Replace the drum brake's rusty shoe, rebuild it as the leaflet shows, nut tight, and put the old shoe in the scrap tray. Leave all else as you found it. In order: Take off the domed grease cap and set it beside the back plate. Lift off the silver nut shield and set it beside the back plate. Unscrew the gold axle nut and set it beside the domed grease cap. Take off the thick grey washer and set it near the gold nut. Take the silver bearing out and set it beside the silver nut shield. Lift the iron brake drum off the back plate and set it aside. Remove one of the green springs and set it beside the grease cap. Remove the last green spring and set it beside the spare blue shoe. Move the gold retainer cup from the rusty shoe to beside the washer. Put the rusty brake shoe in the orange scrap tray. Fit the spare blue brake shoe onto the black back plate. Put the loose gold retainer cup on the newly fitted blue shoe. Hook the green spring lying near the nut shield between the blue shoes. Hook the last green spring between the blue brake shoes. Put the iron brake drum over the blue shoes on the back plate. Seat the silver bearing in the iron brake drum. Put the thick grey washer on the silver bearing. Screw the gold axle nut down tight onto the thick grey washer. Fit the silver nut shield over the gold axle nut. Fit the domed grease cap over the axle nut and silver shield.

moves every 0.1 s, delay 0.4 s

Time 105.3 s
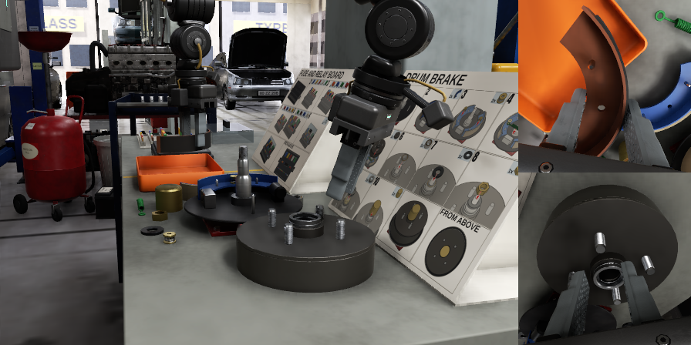C512 R524544412473595515450500413032e498449365 L460547529500600500576500435035e430450573

hold
hold
L500499500
hold
hold
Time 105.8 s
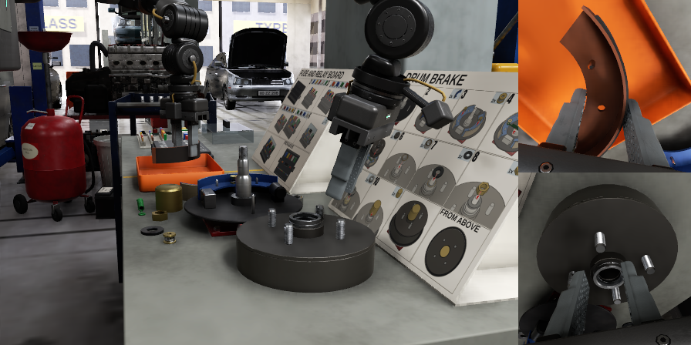C512 R524544412473595515450500413032e498449365 L455555541500600500582500442035e420455581

hold
L500497499
L500496500500499500500
L501499502500494500500
L503506506500489500500
L504513508500484500500
L505518509500482500500
L504522508500482500500e502513499
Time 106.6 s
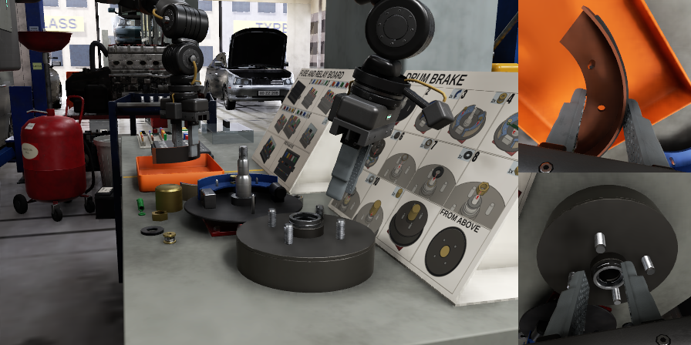C512 R524544412473595515450500413032e498449365 L455555541500600500582500443035e420455581

L503522507500485500500e501514499
L502518505500490499500e501512499
L501513503500495499500e501508499
L500508501
L500503500
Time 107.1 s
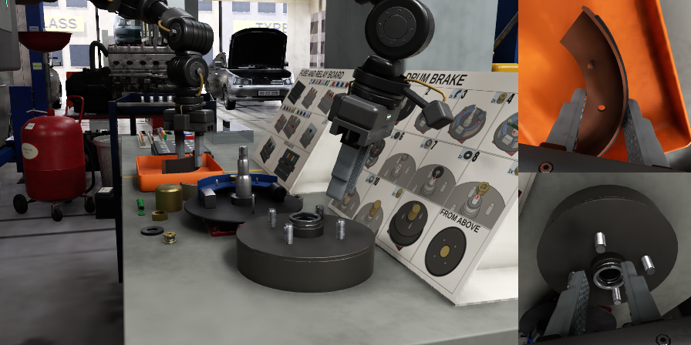C512 R524544412473595515450500413032e498449365 L457563545500600500594500467035e420460581

hold
L499501499500500500519
hold
hold
L500500500
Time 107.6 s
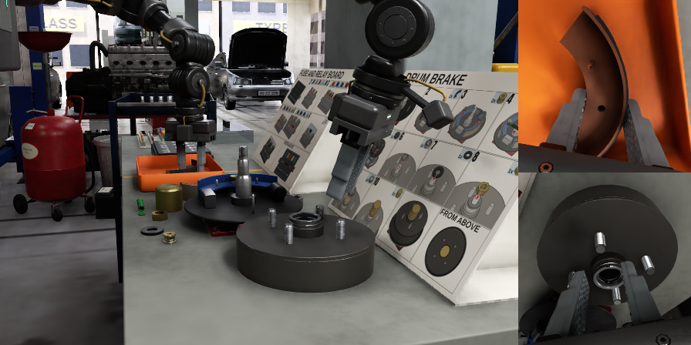C512 R524544412473595515450500413032e498449365 L458568546500600500596500473035e421463580

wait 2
L500497500
L500492500
L500481500
L501473499500501500500
L504474492500505500500
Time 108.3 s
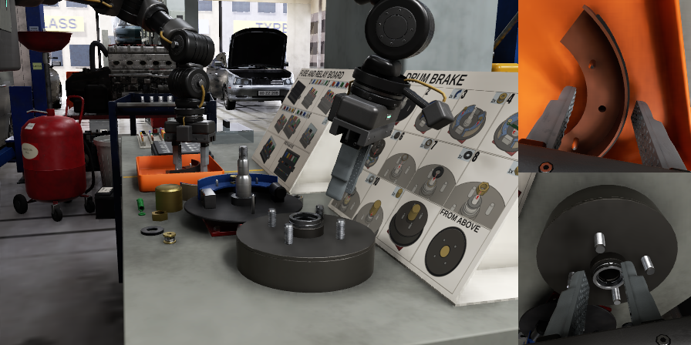C512 R524544412473595515450500413032e498449365 L458568546500600500596500474054e421464580

L506482484500511501500
L511489475500517501500
L514491470500521500500
L515492467500522500500
L514492466500523500500e527491478
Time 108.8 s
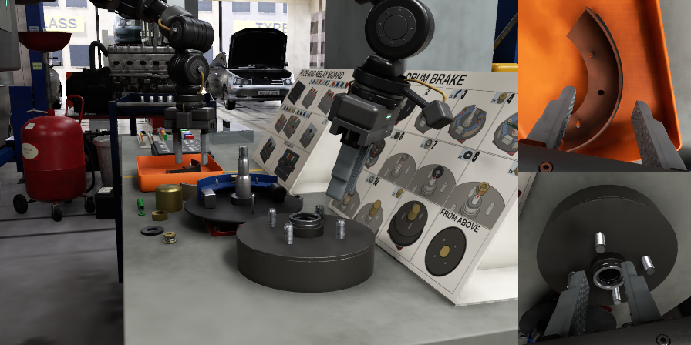C512 R524544412473595515450500413032e498449365 L458559545501600500596499471054e420458581

L514493466500523500500
L514494467500523500500
L515495467500523500500
L515494467500523500500
L515494466500523500500
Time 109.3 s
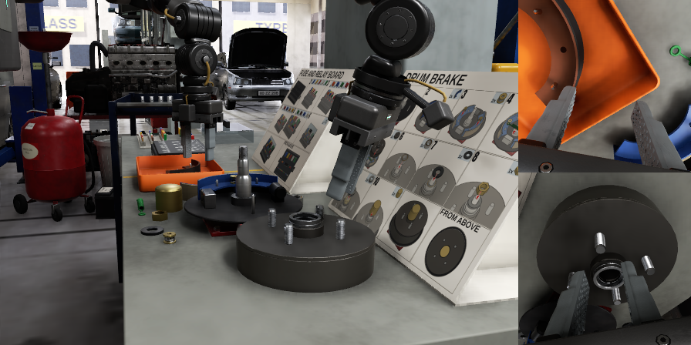C512 R524544412473595515450500413032e498449365 L464555531500600500581500442054e431455573

L514495467500522500500
L514497468500522500500e520494473
L513499471500520500500e518495473
L510502479500515500500
L505506487500509500500
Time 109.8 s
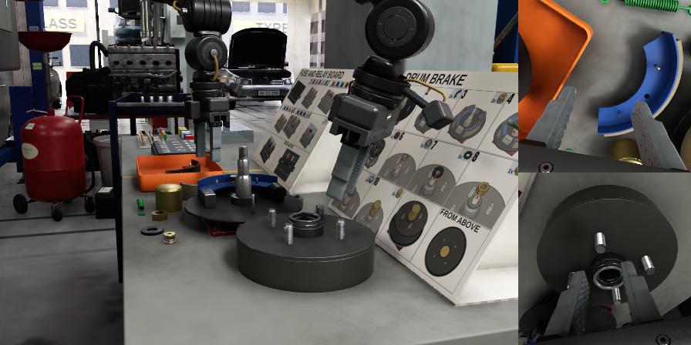C512 R524544412473595515450500413032e498449365 L471552515500600500553500415054e443453560

L502506495
L500504499
hold
hold
hold
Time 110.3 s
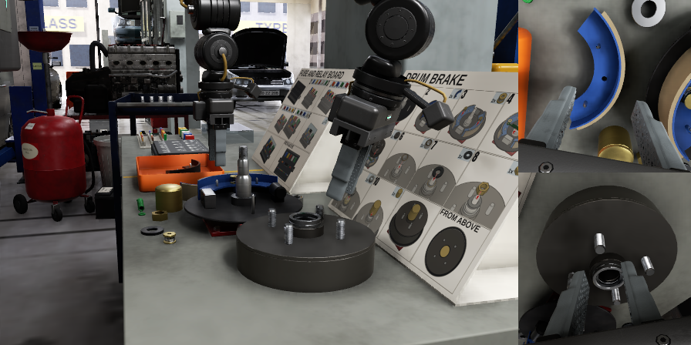C512 R524544412473595515450500413032e498449365 L477552503500600500526501403054e451452548

L500502500
L500506500
L500516500
L501525501
L501530501499500499500
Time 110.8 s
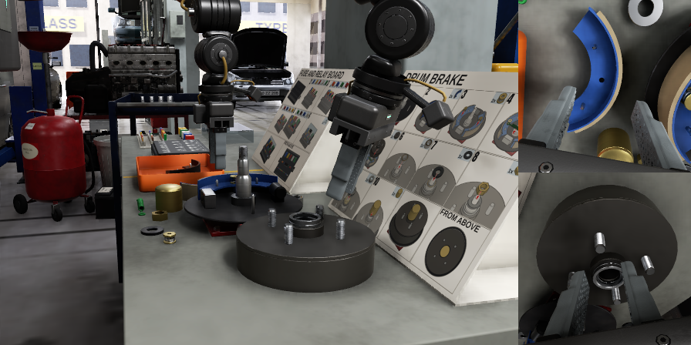C512 R524544412473595515450500413032e498449365 L477553502500600500525500403054e451453548

L500529500
L499522500
L499515500500500500500
L500507500
L500503500
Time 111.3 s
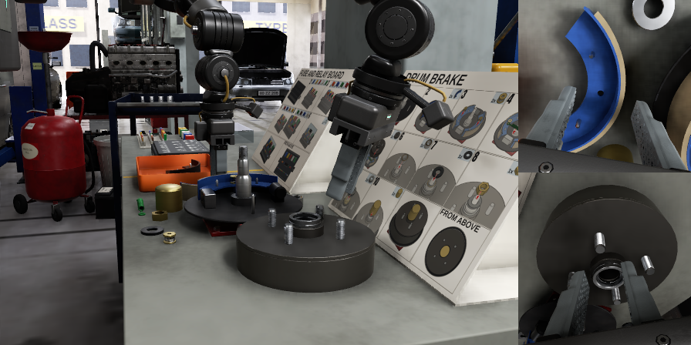C512 R524544412473595515450500413032e498449365 L477563502500600500525500403054e452459547

hold
L500501500500500500460
L500500500500500500460
L500500500500500500460
L500499500500500500460
L500500500500500500490
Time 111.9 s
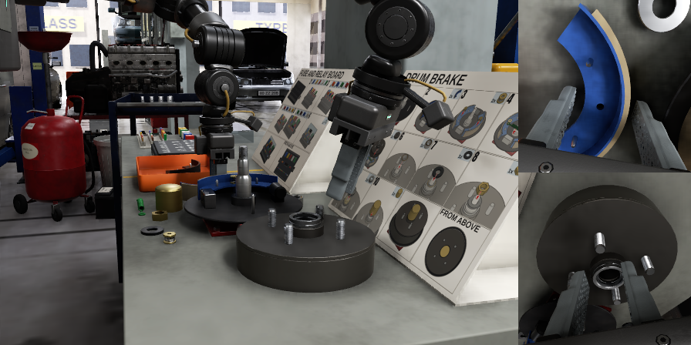C512 R524544412473595515450500413032e498449365 L477569502500600500525499403054e452465547

L500500500500500500490
L500500500500500500490
hold
hold
hold
hold
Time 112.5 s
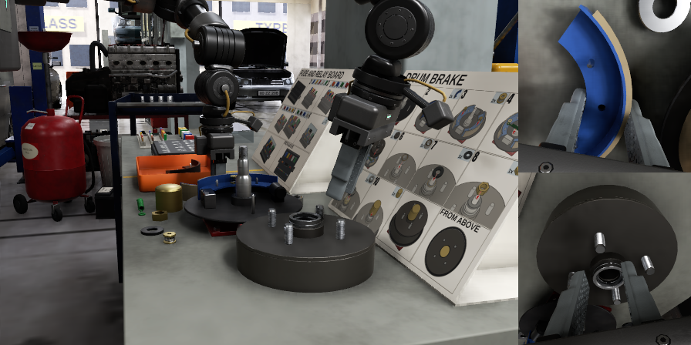C512 R524544412473595515450500413032e498449365 L477569502500600500525500403036e452465547

L500497500
L500491500
L500477499
L501462496e500469500
L503450489e502462494
L506446481
L509449472
L512453465
L514459459
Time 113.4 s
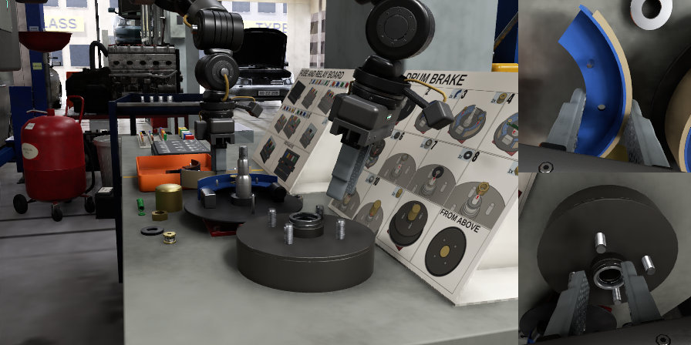C512 R524544412473595515450500413032e498449365 L477559502500600499525499403036e452459547

L516465454
L517473449
L518480447
L519491445e512496445
L520501445500499499500e511504442
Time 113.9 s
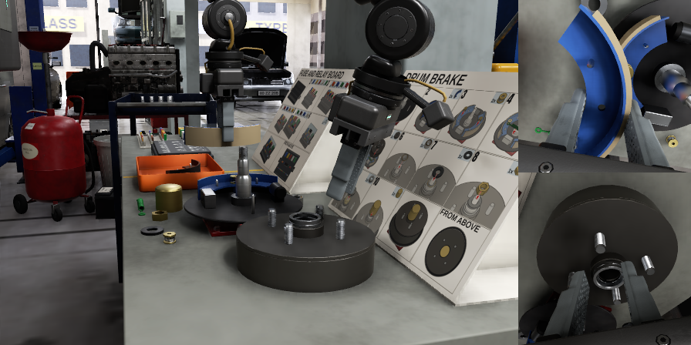C512 R524544412473595515450500413032e498449365 L483536486500600500525500403036e455443537

L518517450e509514447
L515530457e508526451
L510539471e505529465
L506540483
L503532494
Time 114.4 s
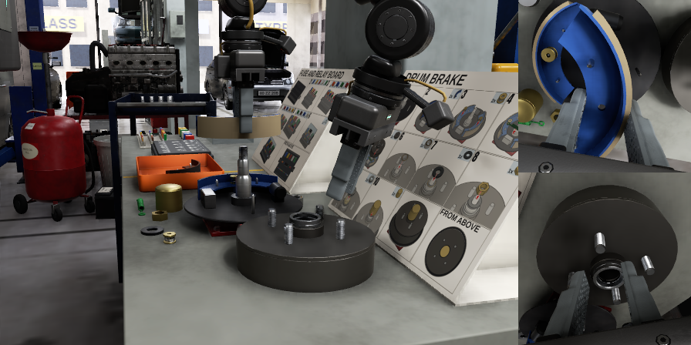C512 R524544412473595515450500413032e498449365 L492531460500600500526500403036e461439512

L501522499
L499512500
L499505500
hold
hold
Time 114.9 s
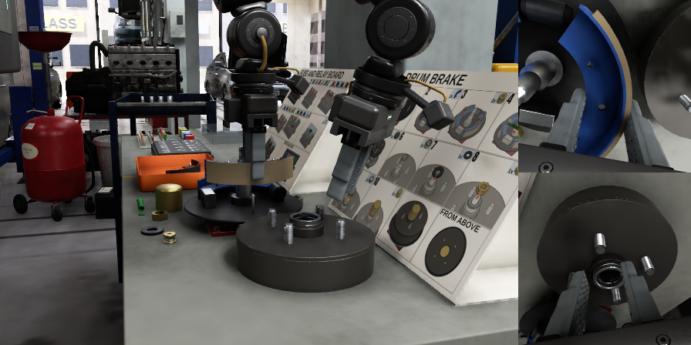C512 R524544412473595515450500413032e498449365 L496548449500600500526500404036e464452496

hold
L499499502500501501500
L498500503
L499501502
L499503501
L500508500
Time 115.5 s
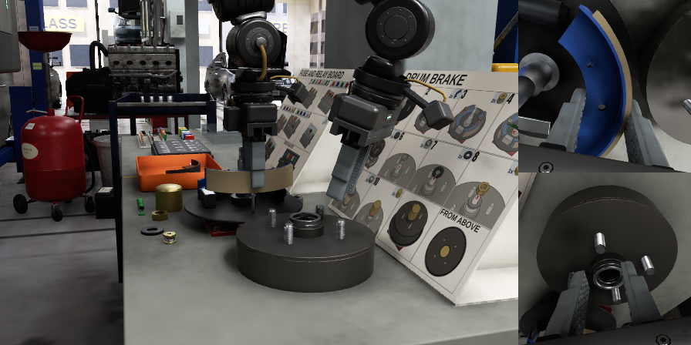C512 R524544412473595515450500413032e498449365 L495550449501600500526500403036e464454495

L500513500
L500517500
L500517500
L499515500
L499511500
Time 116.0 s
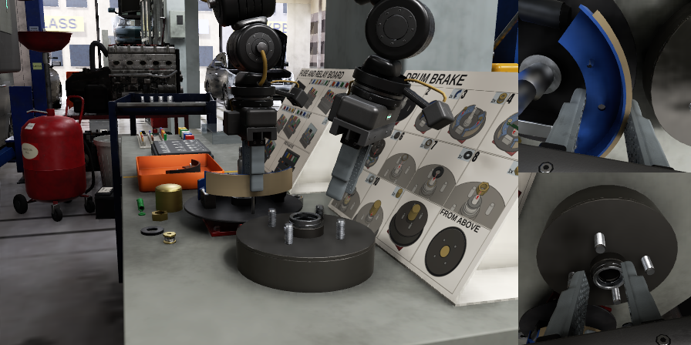C512 R524544412473595515450500413032e498449365 L495553450500600500525500403036e464455496

L499506500
L500503500
hold
hold
hold
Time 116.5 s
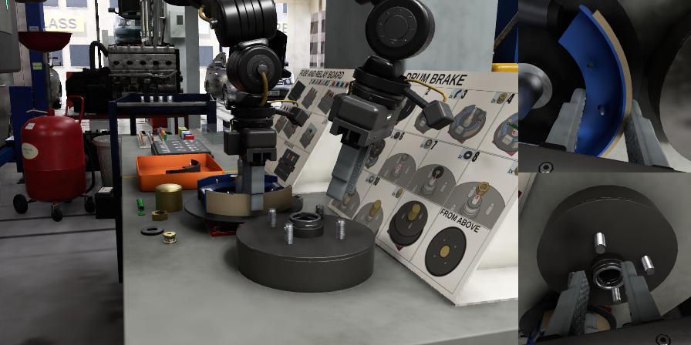C512 R524544412473595515450500413032e498449365 L495560450500600500525500403036e464461495

L500501500500500500519
hold
hold
hold
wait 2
L500498500
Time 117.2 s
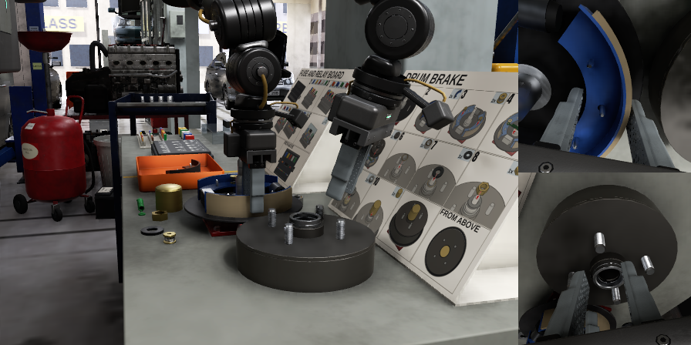C512 R524544412473595515450500413032e498449365 L495560450500600500525500403048e464462494

L500495500
L500486500
L499475500
L495472499500495500500
L489479498500485500500
L481489495500475500477
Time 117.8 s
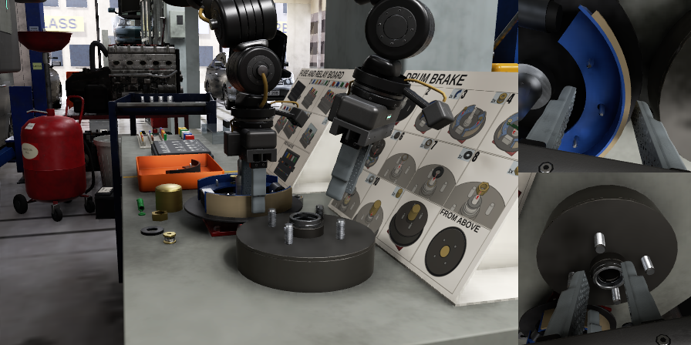C512 R524544412473595515450500413032e498449365 L495559450500600500525500403055e464461494

L477494493500468500500
L475496493500466501500e501503507
L474498493500465501500e501497504
L474499493500464500500e500496501
L473501493500464500500e500494499
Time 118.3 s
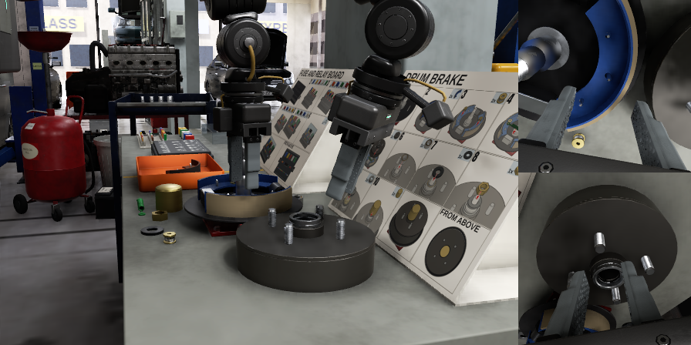C512 R524544412473595515450500413032e498449365 L490550448500600500547500412049e464456498

L474503492500464500500e500502498
L474504493500464501500e500506498
L473508493500464501500e500504495
L474509493500464500500e501505495
L475516493500467500500e500516494
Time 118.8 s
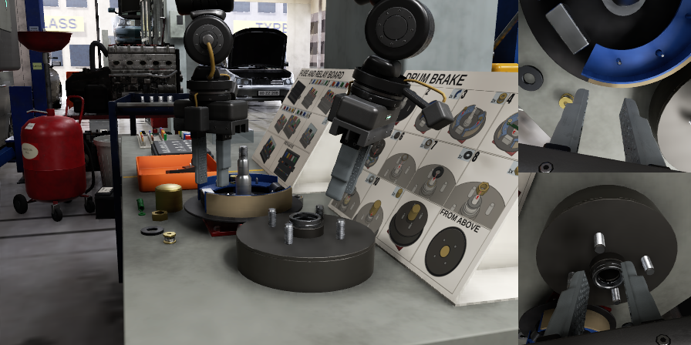C512 R524544412473595515450500413032e498449365 L478549445500600500588499453032e464456499

L478523494500470500500e500526494
L484526496500477500500e499525495
L491524498500487500500
L497517499
L499511500
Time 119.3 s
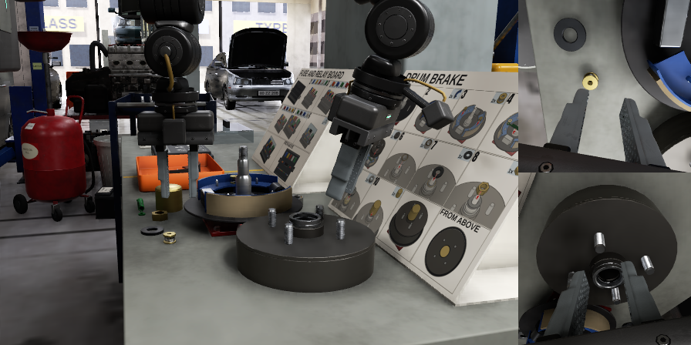C512 R524544412473595515450500413032e498449365 L465554441500600500600500510032e464459497

hold
hold
hold
L500502500
L500505500
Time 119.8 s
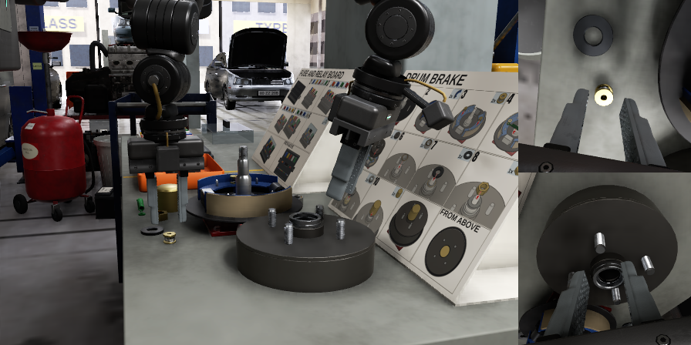C512 R524544412473595515450500413032e498449365 L462563441500600500597500526032e464468495

L500511500
L500516500
L500516500500500501500
L500512500
L500507500
L499504500
